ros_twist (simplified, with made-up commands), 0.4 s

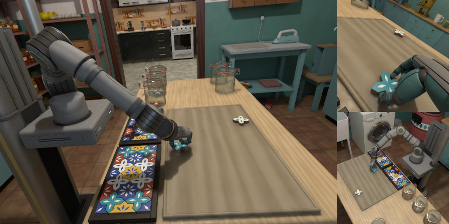R 495 -148 806, -10 36 -93, 96 29 1, 23, tips 13 15 104, 13 64 106, 5 36 62. Base. Camera 491 -727 1223, -4 90 -44, 100 1 -8

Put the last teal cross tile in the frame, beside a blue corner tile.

twist: {linear: {x: 0.000, y: 0.000, z: 0.000}, angular: {x: 0.00, y: 0.00, z: 0.00}}
gripper: {position: 0.014}
thumb: {thumb_x: 0.000, thumb_y: 0.012, thumb_z: 0.000}
index: {index_x: 0.000, index_y: -0.017, index_z: -0.002}
middle: {middle_x: 0.000, middle_y: 0.000, middle_z: 0.000}
cmd_vel: {linear: {x: 0.000, y: 0.000}, angular: {z: 0.000}}
